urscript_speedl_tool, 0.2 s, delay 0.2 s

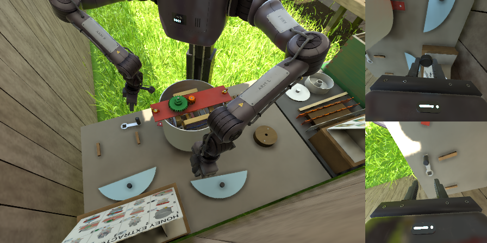R -273 758 573, -26 97 -1, 7 1 -100, 41. L 41 681 211, -25 97 -8, 30 0 -95, 31. Base. Camera 945, -1 85 53, 100 1 0

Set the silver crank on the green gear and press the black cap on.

speedl(in_tool([0.034, 0.001, 0.128, -0.05, -0.13, -0.22]), a=5) # right
rq_move(160) # right
speedl(in_tool([0.000, 0.000, 0.000, 0.00, 0.00, 0.00]), a=5) # left
rq_move(255) # left
set_base([0.000, 0.000, 0.00])
